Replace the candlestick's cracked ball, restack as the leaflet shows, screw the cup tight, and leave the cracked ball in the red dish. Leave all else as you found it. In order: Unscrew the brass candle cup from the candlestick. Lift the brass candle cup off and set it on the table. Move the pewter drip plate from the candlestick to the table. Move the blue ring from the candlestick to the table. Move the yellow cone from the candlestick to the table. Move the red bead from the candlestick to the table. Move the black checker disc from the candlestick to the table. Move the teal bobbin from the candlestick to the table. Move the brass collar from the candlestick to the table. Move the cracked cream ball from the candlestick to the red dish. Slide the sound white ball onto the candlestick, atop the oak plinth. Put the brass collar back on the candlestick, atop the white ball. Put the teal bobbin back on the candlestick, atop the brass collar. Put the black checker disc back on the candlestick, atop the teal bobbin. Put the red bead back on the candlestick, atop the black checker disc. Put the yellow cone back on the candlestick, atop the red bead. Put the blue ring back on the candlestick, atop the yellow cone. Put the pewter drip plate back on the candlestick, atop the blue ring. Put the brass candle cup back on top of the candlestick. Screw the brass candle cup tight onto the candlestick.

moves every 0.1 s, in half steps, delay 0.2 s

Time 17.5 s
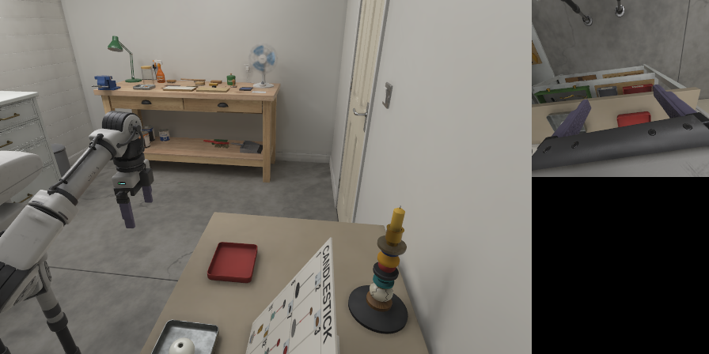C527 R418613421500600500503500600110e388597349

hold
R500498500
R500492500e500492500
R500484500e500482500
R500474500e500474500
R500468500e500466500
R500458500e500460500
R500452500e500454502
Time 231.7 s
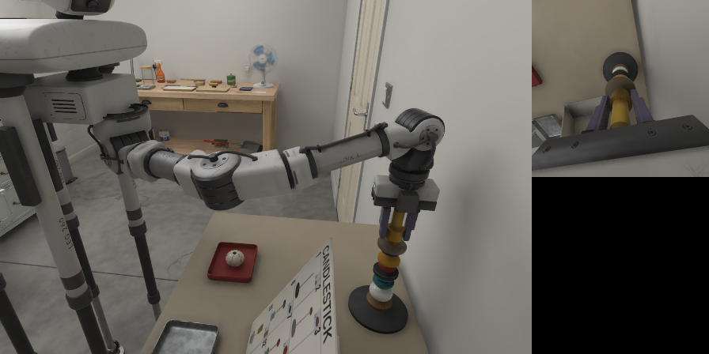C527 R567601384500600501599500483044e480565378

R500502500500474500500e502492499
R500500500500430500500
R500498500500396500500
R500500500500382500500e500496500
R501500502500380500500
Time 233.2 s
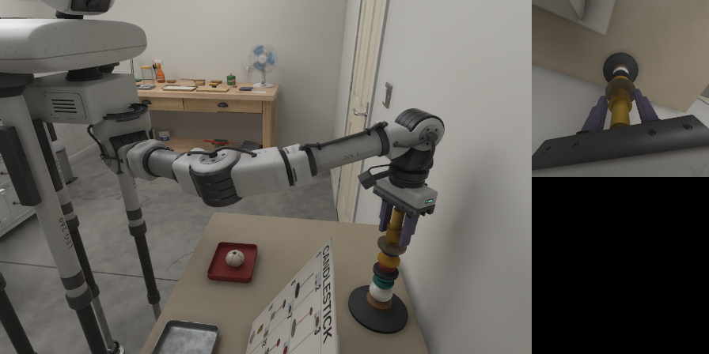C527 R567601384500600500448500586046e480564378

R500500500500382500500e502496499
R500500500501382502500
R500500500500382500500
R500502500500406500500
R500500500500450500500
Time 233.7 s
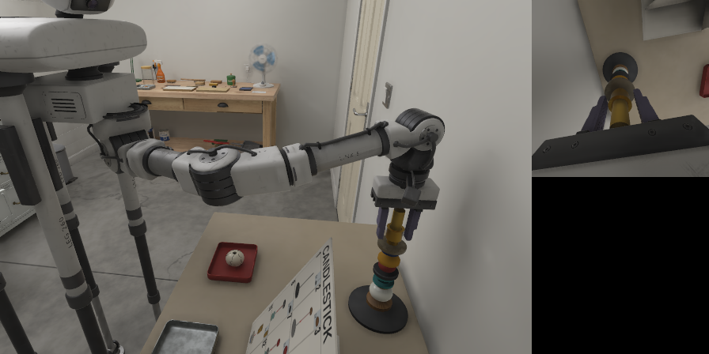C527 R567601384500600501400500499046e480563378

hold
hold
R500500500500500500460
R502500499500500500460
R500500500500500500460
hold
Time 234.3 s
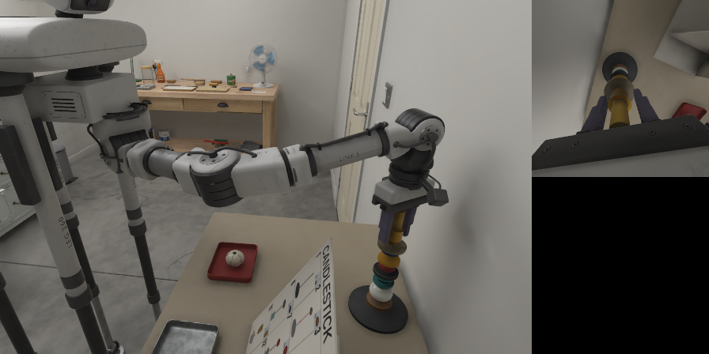C527 R567601384500600501410500457046e480564378

R500500500500500500460
R500500500500500500490
R500500500500526500490e497494499
R500500500500570500490
R499500498500604500500
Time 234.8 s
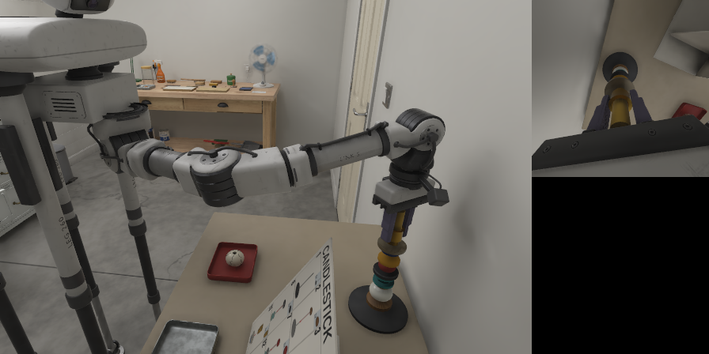C527 R568601384500600501410500457034e480564378

R499500498500616500500e500500500
R499500498500618500500
R499500498500620500500
R499500498500620500500e499500498
R499500498500620500500
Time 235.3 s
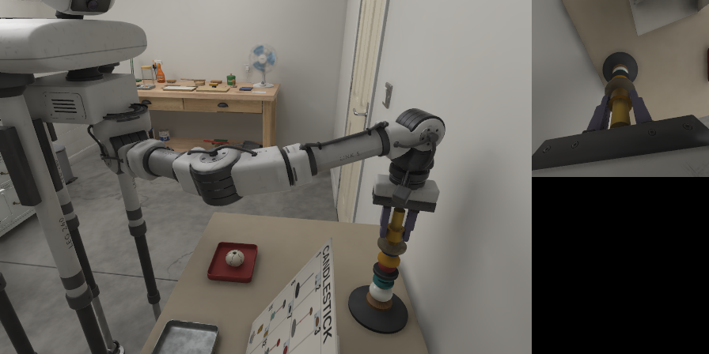C527 R568602384500600501407500537034e480563378

R497500499500618500500
R497500499498618501500e500500500
R497500499498618501500
R497500499500620500500
R498500501500620500500e499498498
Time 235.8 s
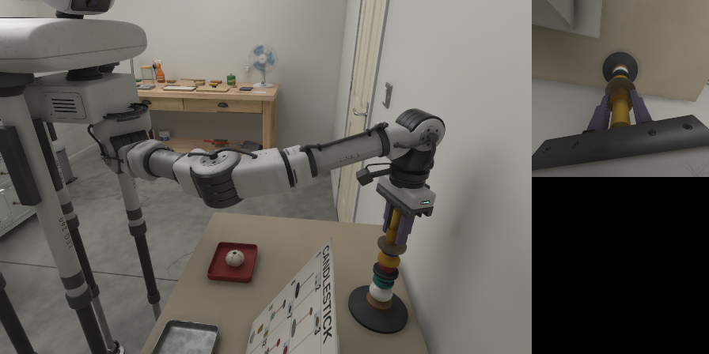C527 R568602384500600501485499599034e480564378

R498500501500620500500
R498500501500618500500
R498500501500618500500
R498500501500620500500e500502500
R498500501500620500500
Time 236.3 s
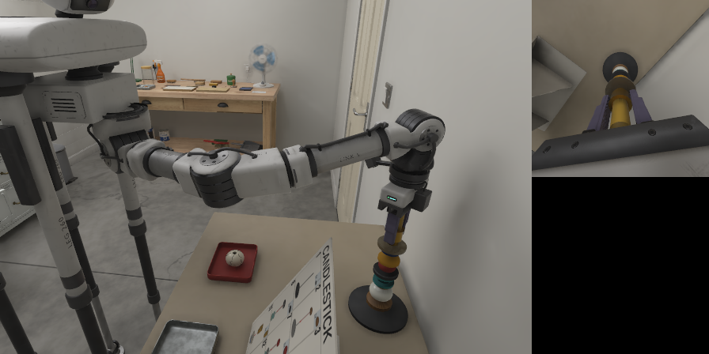C527 R568602384500600501578499563034e480564378

R498500501500594500500
R498500501500550500500
hold
hold
hold
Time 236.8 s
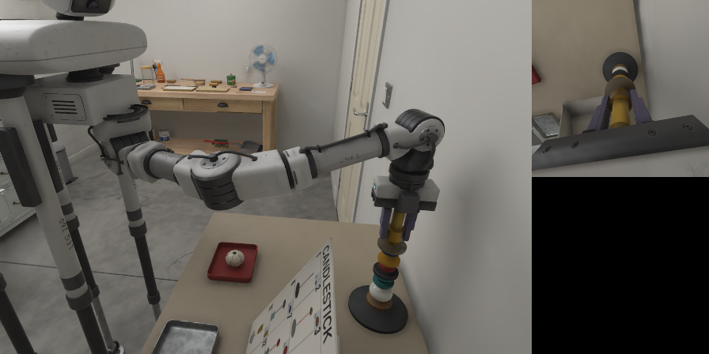C527 R568602384501600501599499484034e480565378

R498500501500498500512
hold
hold
hold
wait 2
R502500499500476500500e500490500
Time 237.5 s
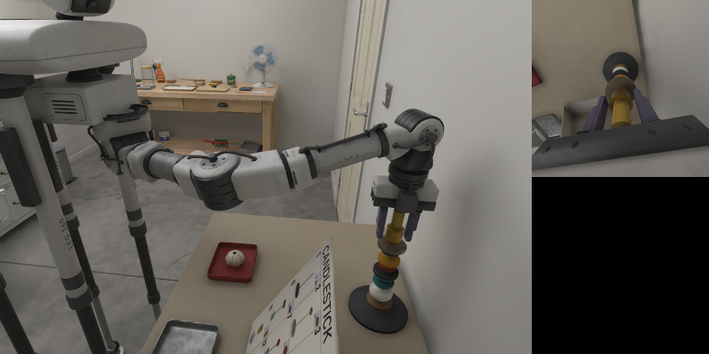C527 R567602384501600501599500483046e480566378

R500500500500432500500
R500500500500396500500
R500502500500382500500
R503500501500380500500e501492502
R500498500500380500500
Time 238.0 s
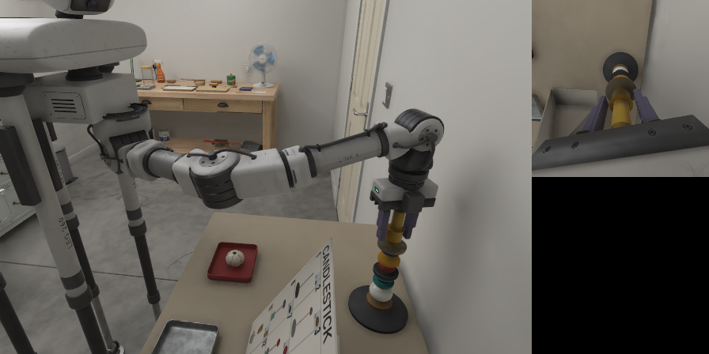C527 R567602384501600501597499523046e480565378

R500498500498382501500
R500500500500382500500
R500502500500382500500e499496498
R499500498500380500500
R500498500500380500500
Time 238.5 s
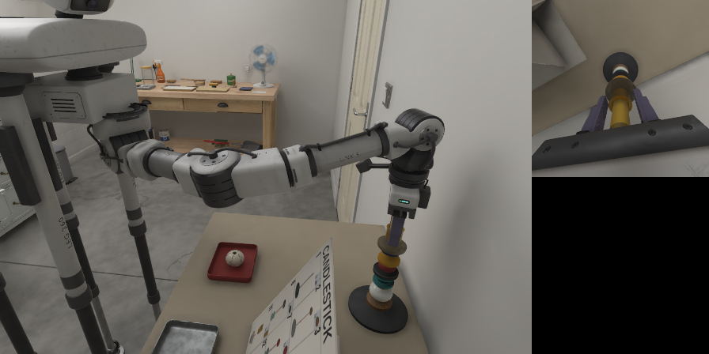C527 R568602384500600500529499596046e480564378

R501500502500380500500
R500502500500382500500e500496500
R500500500498382501500
R499498498498382501500
R500500500500380500500e500496500
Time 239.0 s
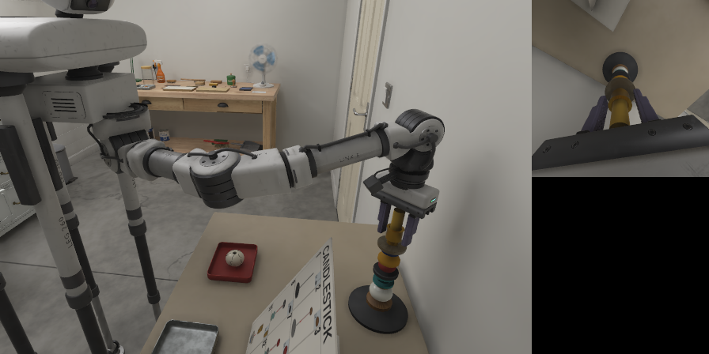C527 R568602384500600501431500573046e480564378

R500502500500382500500
R500500500500382500500
R500500500500406500500
R500500500500450500500
hold
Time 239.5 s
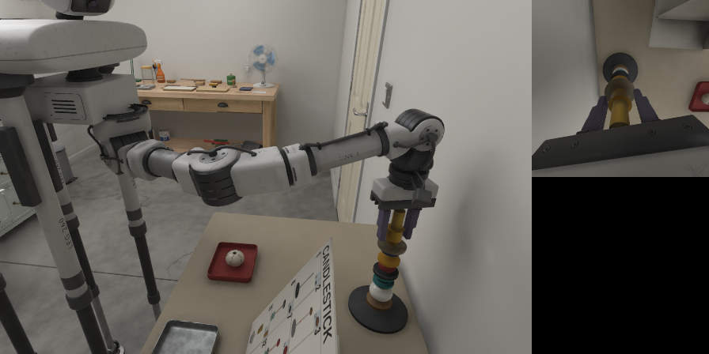C527 R567602384500600500401500488046e480564378

hold
R500500500500500500460
R500500500500500500460
R500500500500500500460
R500500500500500500464
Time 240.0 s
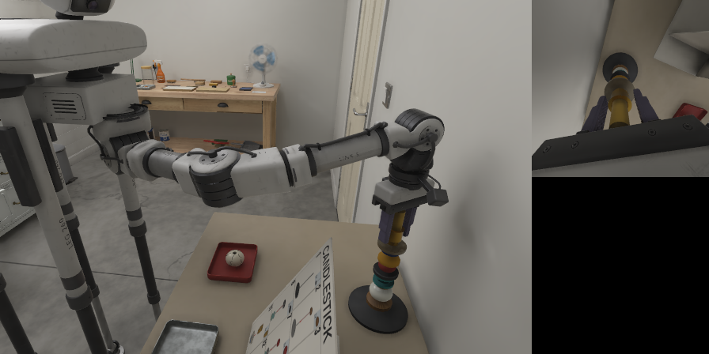C527 R567602384500600500410501457046e480564378

hold
hold
R500500500500526500500e500494500
R500500500500570500500
R500500500500604500500
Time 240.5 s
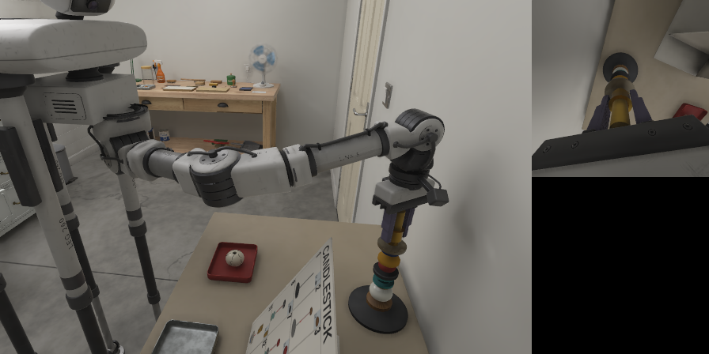C527 R568602384501600500409501458034e480564378

R500500500500616500500e500500500
R500500500500618500500
R500500500500620500500e498498501
R500500500500620500500
R500500500500620500500
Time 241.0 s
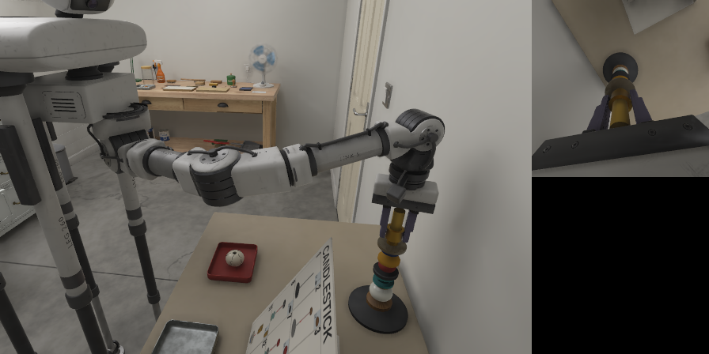C527 R568602384500600500411500546034e480564378

R500500500500618500500e497500499
R500500500500618500500
R500500500500618500500
R500500500500620500500e496500497
R500500500500620500500
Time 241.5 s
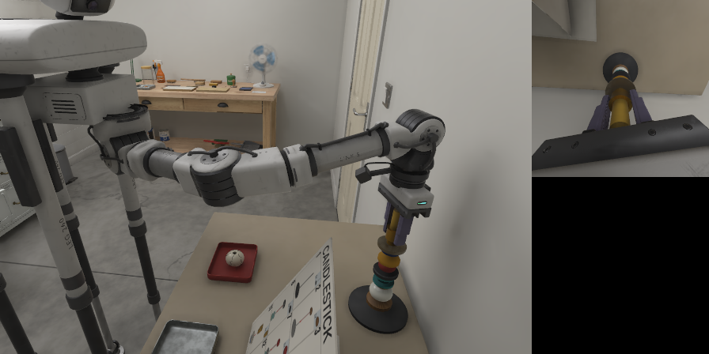C527 R568602384500600501495499600034e480564378

R500500500500620500500
R500500500500618500500e500500500
R500500500500618500500
R500500500498620501500
R500500500498620501500e498500501
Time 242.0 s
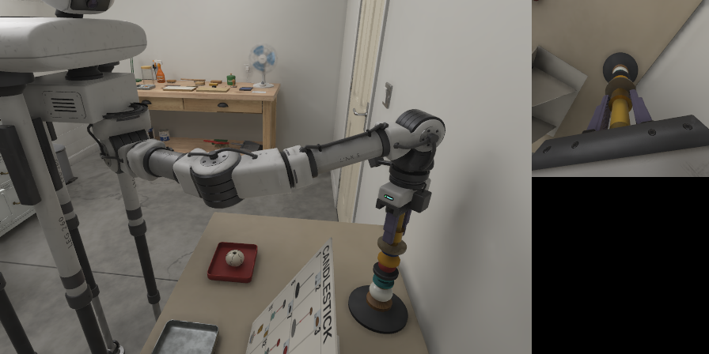C527 R568602384500600501584499555034e480564378

R500500500500594500500
R500500500500550500500
hold
hold
hold
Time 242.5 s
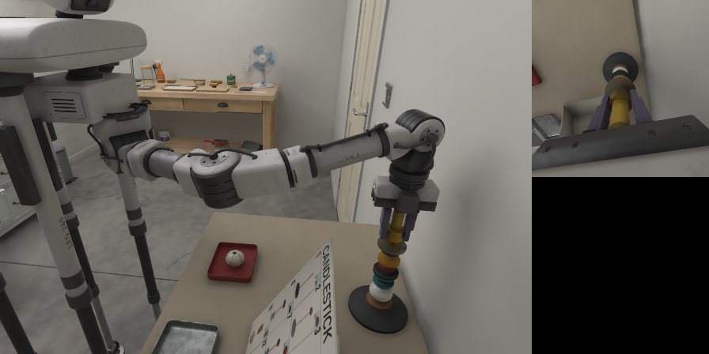C527 R568602384500600501599500483034e480565378

R500500500500500500512
hold
hold
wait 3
R500500500500474500500
R500500500500430500500
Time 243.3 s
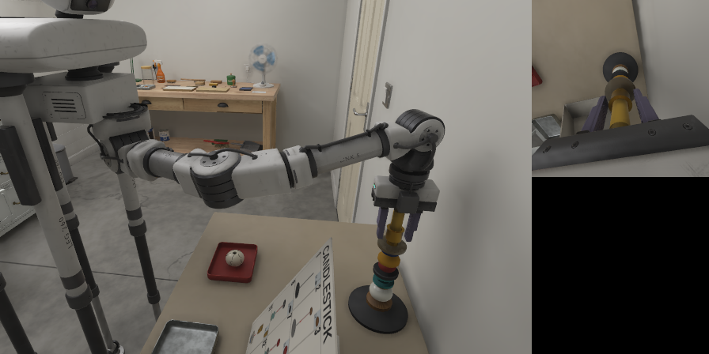C527 R568602384500600501599500483046e480565378

R500502500500396500500
R500502500500384500500e497498499
R500500500500382500500
R500498500500380500500
R500498500500380500500e500494500
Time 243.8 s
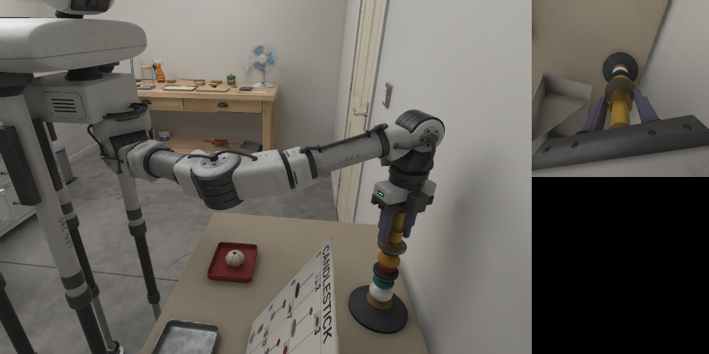C527 R568602384500600501590499543046e480565378

R500500500500382500500
R499500498500382500500
R498502501500380500500e502498499
R500500500500380500500
R500498500500382500500
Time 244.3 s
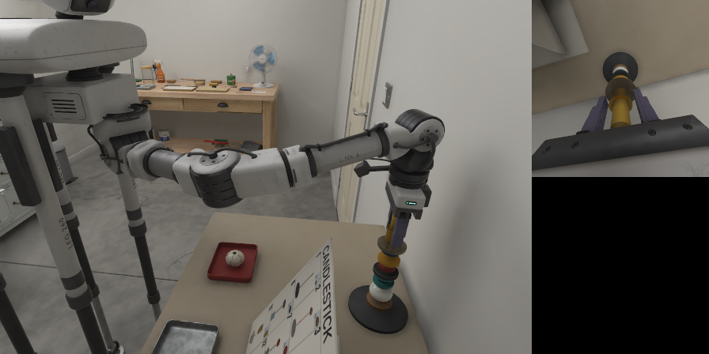C527 R567602384501600501508499600046e480564378

R500500500500382500500e500496500
R500502500500382500500
R500500500500382500500
R500500500500380500500e500500500
R500500500500380500500
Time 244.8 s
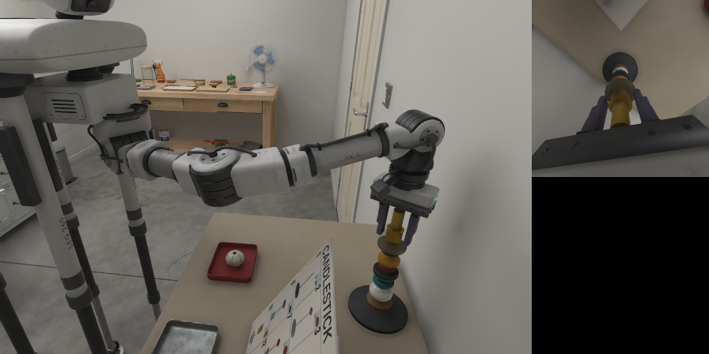C527 R567602384500600501418500557046e480564378

R500500500500382500500
R500500500500406500500e501496502
R500500500500450500500
hold
hold
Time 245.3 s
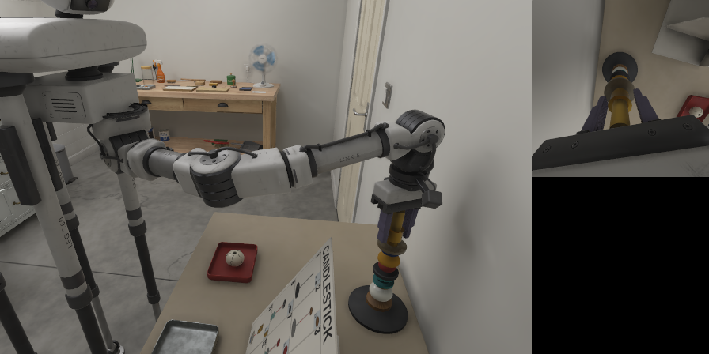C527 R567602384500600501407500463046e480564378

R500500500499500498460
R500500500500500500460
R500500500500500500460
hold
R500500500500500500465
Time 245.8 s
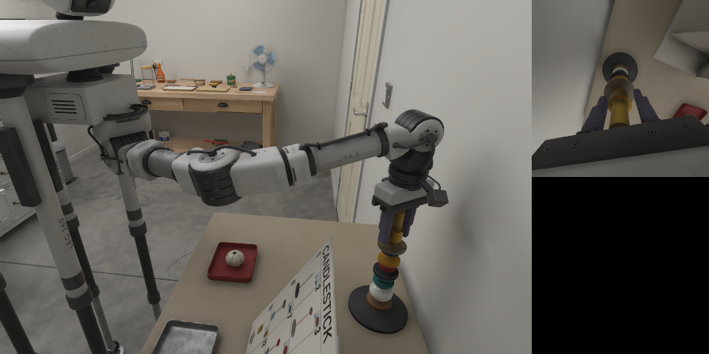C527 R567602384500600500410500457046e479563378

hold
R500500500500526500500
R500500500500570500500
R500500500500604500500e500500500
R500500500500616500500
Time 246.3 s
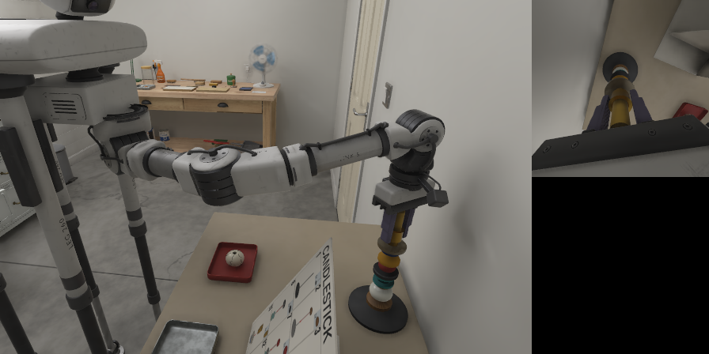C527 R568602384500600501408500462034e480563378

R500500500500618500500
R500500500500620500500e499500498
R500500500500620500500
R500500500500620500500
R500500500500618500500e500500500
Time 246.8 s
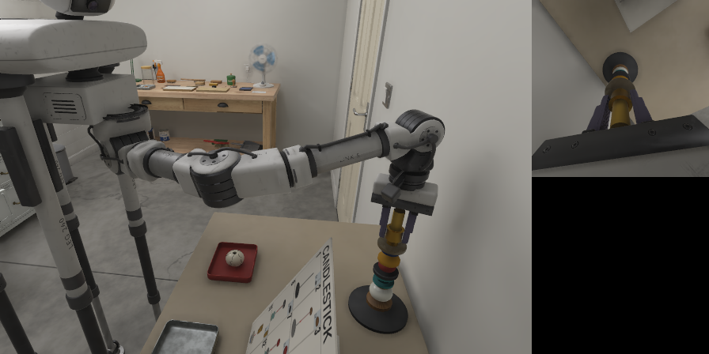C527 R568602384500600501417500555034e480564378

R500500500500618500500
R500500500500618500500
R500500500500620500500e500500500
R500500500500620500500
R500500500500620500500
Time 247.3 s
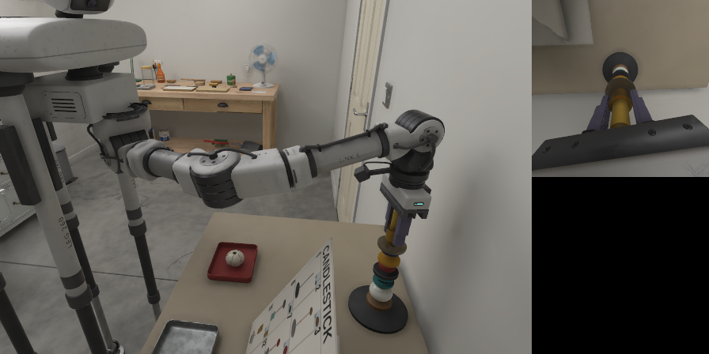C527 R568602384501600501505499600034e480565378

R500500500500618500500e500500500
R500500500500618500500
R500500500500620500500
R500500500500620500500e500500500
R500500500500594500500
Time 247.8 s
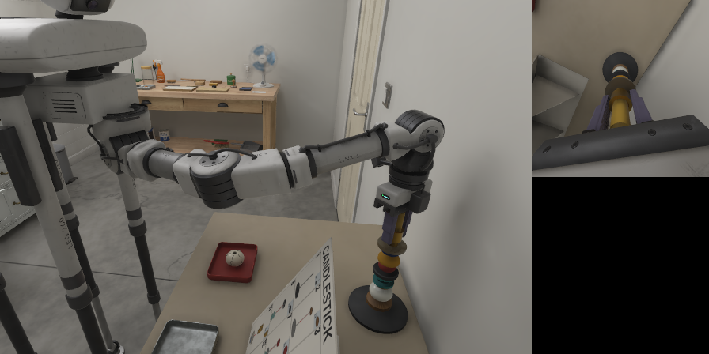C527 R568602384501600501589499546034e480565378

R500500500500550500500
hold
hold
hold
R500500500500500500512
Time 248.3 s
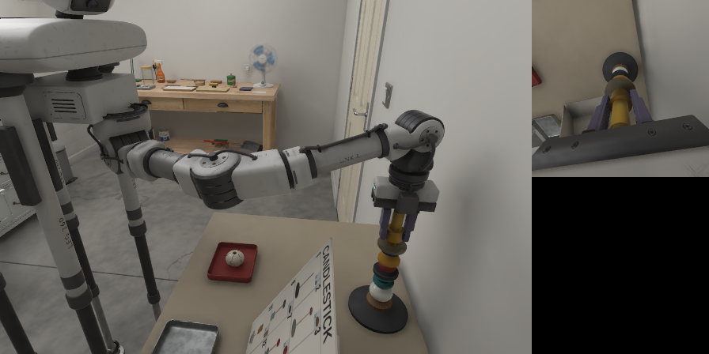C527 R568602384501600501599500483034e480565378

hold
hold
hold
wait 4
R500500500500478500500
R500500500500438500500
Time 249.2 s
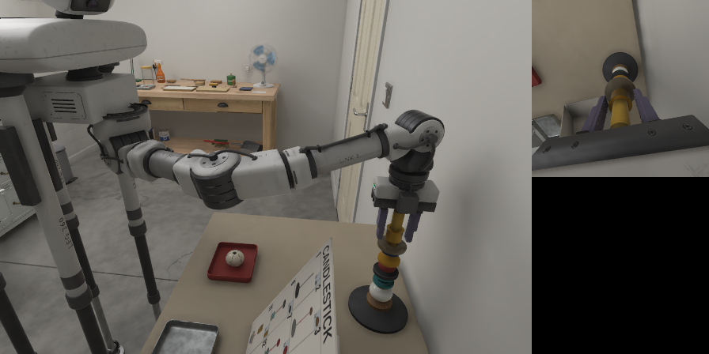C527 R568602384501600501599500483046e480565378

R498500501500406500500
R498500501500394500500e502496499
R500500500500394500500
R500500500500394500500
R500500500500394500500e503496501
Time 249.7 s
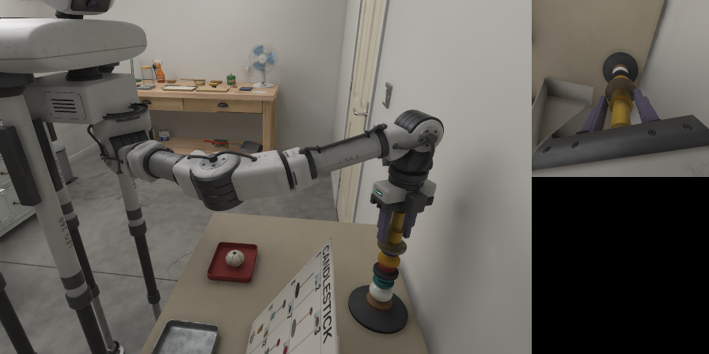C527 R567602384501600501593499538046e480565378

R500500500500394500500
R499500498498394501500
R500500500498392501500e501496502
R500500500500392500500
R500500500500394500500
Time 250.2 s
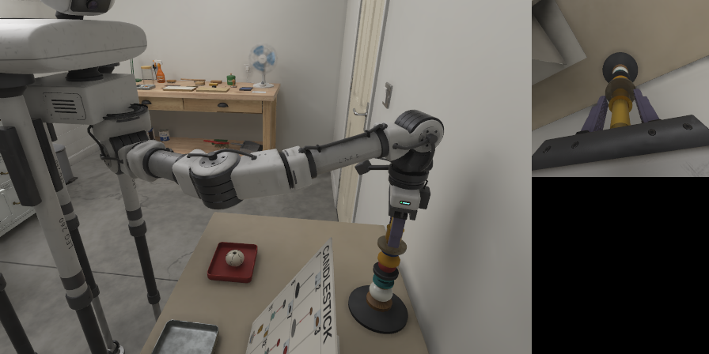C527 R567602384500600501525499597046e480565378

R500500500501394502500e498496501
R500500500500394500500
R500500500500394500500
R500502500500394500500e500498500
R502500499500392500500
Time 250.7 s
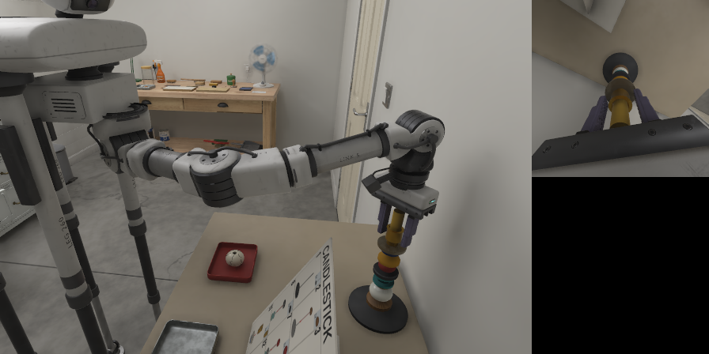C527 R567602384500600500437500578046e480564378

R500498500500394500500
R500500500500416500500
R500500500500456500500
R500500500500486500500
hold
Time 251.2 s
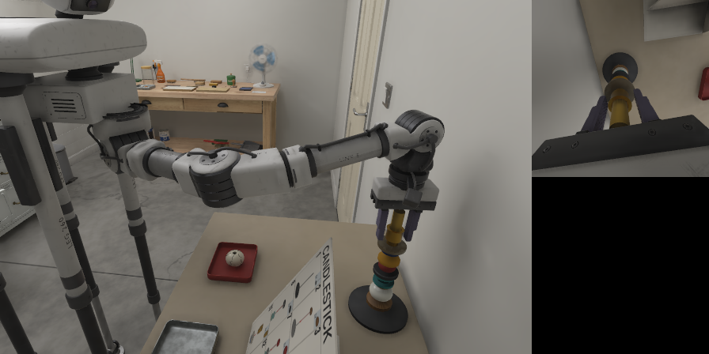C527 R567602384500600501400500500046e480564378

R500500500500500500460
R500500500500502500460
R500500500500502500460
R500500500500500500462
hold
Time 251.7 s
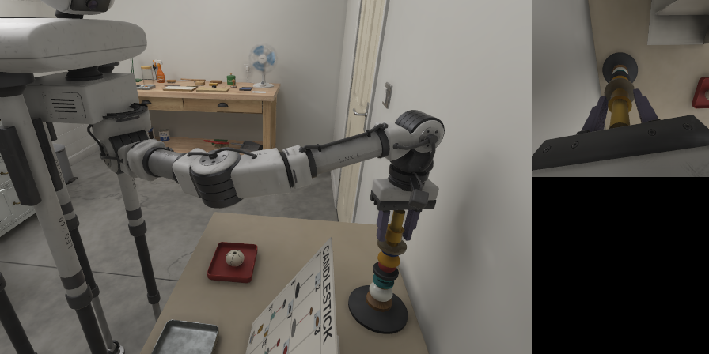C527 R567602384500600501400500494038e480564378

hold
R500500500500522500500e497494499
R500500500500562500500
R500500500500594500500
R500500500500606500500e500498500
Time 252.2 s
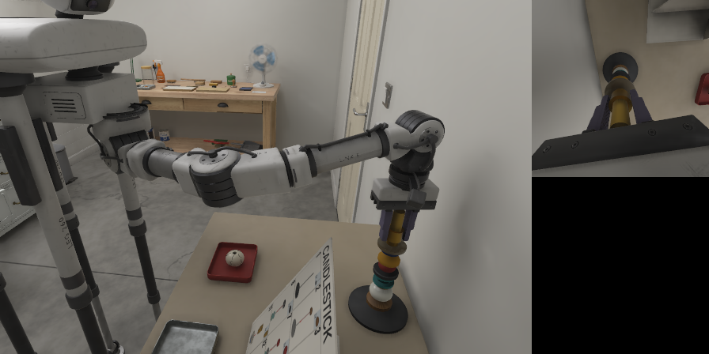C527 R568602384500600501400500504034e480564378

R500500500500606500500
R500500500500606500500
R500500500500606500500
R500500500500608500500e500498500
R500500500500608500500
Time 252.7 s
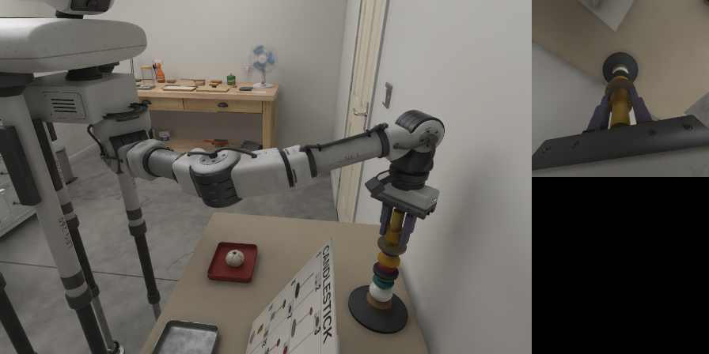C527 R567602384500600501443500582034e480564378

R500500500500606500500
R500500500500606500500e500500500
R500500500500606500500
R500500500500608500500
R500500500500608500500e500502500
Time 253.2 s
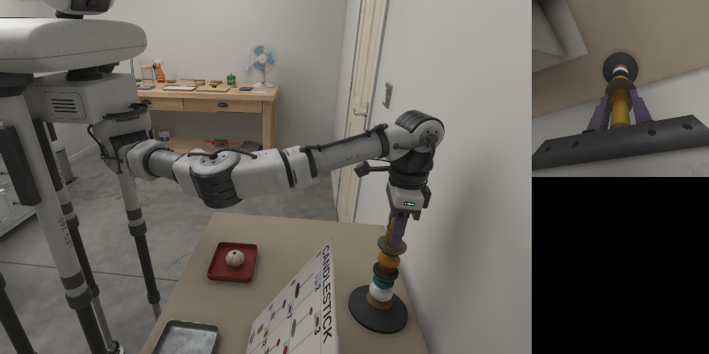C527 R567602384500600501532499595034e480564378

R500500500500606500500
R500500500500606500500
R500500500500608500500e500500500
R499502498500610500500
R499502498500588500500
